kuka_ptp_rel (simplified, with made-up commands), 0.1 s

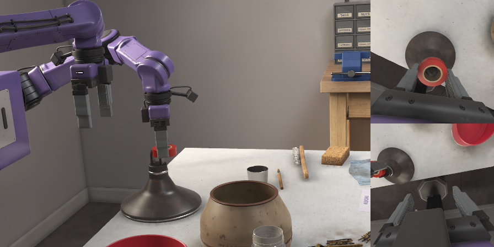R joints 134 25 69 90 93 111 -158, 470 -71 1058, 0 0 -100, 0 -100 0, 94. L joints 117 32 66 89 82 99 39, 541 139 920, 1 1 -100, 33 -95 -1, 60. Torso joints 640. Camera 1044 -1159 1328, -31 92 -24, 95 30 -7

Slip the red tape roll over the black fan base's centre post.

L: PTP_REL {A1 0.04, A2 -0.04, A3 -0.05, A4 0.02, A5 0.05, A6 -0.08, A7 -1.79}
L: GRIP(47.0)
